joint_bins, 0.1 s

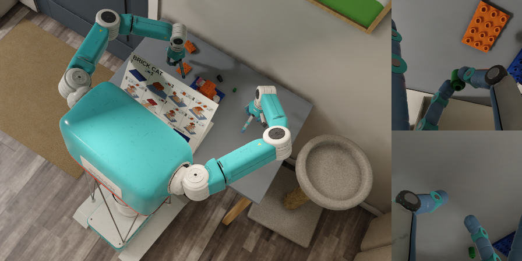R joints 91 47 -105 77 105 -62 -50, 547 -252 87, 0 -1 -100, -5 100 -1, 29, tips 0 -21 123, 96 0 109, 0 21 123, -96 0 108. L joints 75 42 -75 81 -96 81 32, 521 184 91, -2 0 -100, 93 -38 -2, 8, tips 0 11 122, 81 0 120, 0 -11 122, -85 0 117. Torso joints 391. Base. Camera -337 -390 1732, 37 16 -92, 62 -78 11

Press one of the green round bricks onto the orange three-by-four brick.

128 128 128 128 128 128 128 60 128 128 128 128 128 128 128 128 128 128 128 128 134 116 128 124 129 132 134 0 128 128 128 128 128 128 128 128 128 128 128 128 128 128 128 128
